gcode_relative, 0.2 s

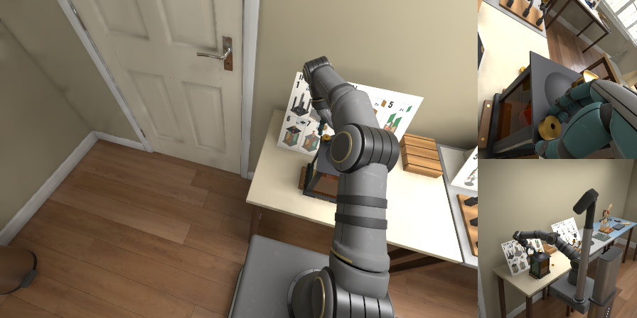R 528 30 195, 0 0 -100, -64 -77 0, 33, tips 11 17 104, 20 63 105, 5 62 105. Base. Head 16 56. Camera 8 179 747, 54 15 -83, 28 -96 0

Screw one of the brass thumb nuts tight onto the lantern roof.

G91 G1 X0.5 Y-1.1 Z-1.0 A0.0 B0.0 C7.6 S33.5
